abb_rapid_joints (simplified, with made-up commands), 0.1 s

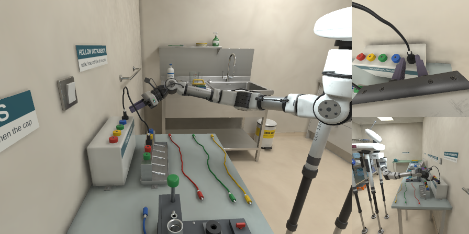R joints 67 78 -71 62 -77 44 -36, 949 -344 1038, 86 25 -44, 28 -96 0, 26. Torso joints 668. Base. Camera 805 550 1325, -7 -94 -35, -100 7 1
MoveAbsJ [66.8,77.8,-70.8,62.0,-77.2,44.1,-36.3], v10, fine, tool0;
g_MoveTo 26.3;
Set_torso [667.7];
Set_base [0.0,0.0,0.0];

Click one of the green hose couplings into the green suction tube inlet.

MoveAbsJ [74.1,84.5,-76.9,71.7,-82.8,47.6,-19.8], v400, fine, tool0;
Set_base [-0.1,-0.2,0.0];
